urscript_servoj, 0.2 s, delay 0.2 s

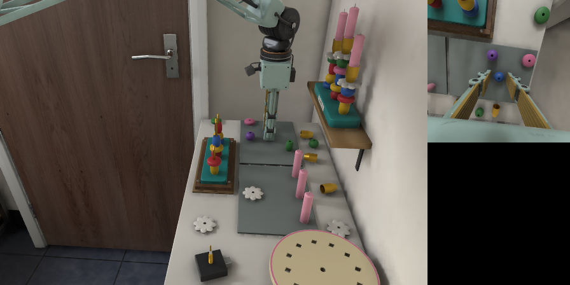R joints -42 71 50 0 59 42, 810 712 34, 0 0 -100, 0 100 0, 49. Torso joints 158. Base. Camera 711 -254 599, -7 84 -54, 100 8 -1
servoj([-0.7401, 1.2423, 0.8641, -0.0010, 1.0365, 0.7396])
rq_move(184)
set_torso([0.158])
set_base([0.000, 0.000, 0.0000])

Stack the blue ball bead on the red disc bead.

servoj([-0.7403, 1.2423, 0.8633, -0.0009, 1.0377, 0.7396])
rq_move(218)
set_base([0.000, 0.000, 0.0002])
